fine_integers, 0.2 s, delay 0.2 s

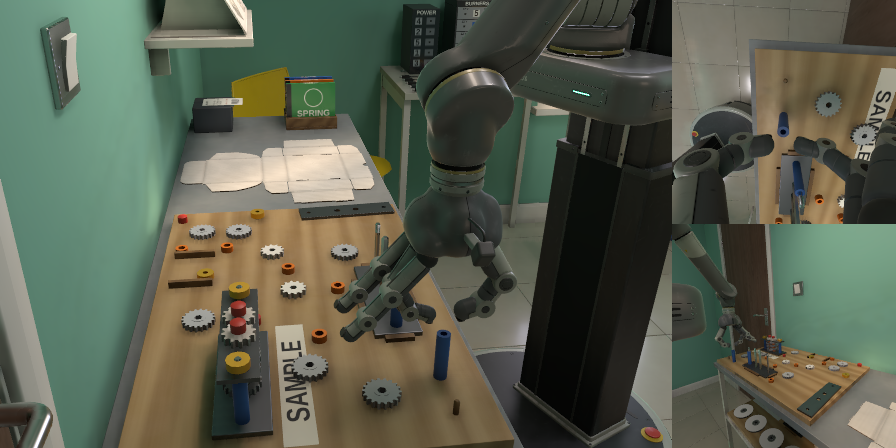R 560 256 110, 0 0 -100, 92 -40 0, 23, tips 0 -24 158, 30 122 159, 0 22 161, -30 122 159. Base. Camera 1016 761 555, -46 -78 -43, -86 51 0
55994,25592,11041,-26243,-17259,72,2254,0,-2394,15811,3034,12222,15928,0,2190,16064,-3034,12222,15928,0,0,0

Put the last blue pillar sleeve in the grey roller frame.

56002,25559,10371,-26222,-17250,10,2215,0,-2341,15811,3034,12599,15545,0,2203,16056,-3034,12599,15545,-13,0,0
